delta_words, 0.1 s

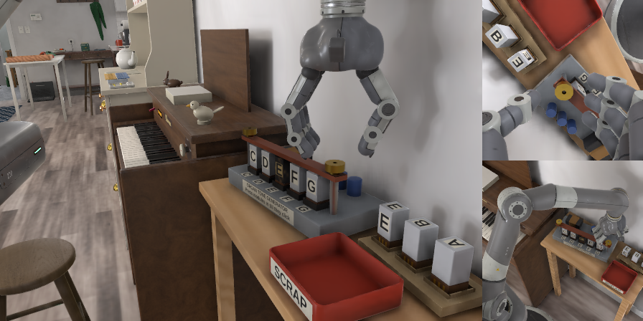R 138 169 587, 0 100 0, -94 0 33, 60, tips 0 -43 176, 30 41 178, 0 41 178, -30 41 178. Camera 1130, -1 32 95, 100 4 0

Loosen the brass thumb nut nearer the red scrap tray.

R right 1 down 4 away 1 tipaway 0 close 11t500509500i500491500m500491500r500491500
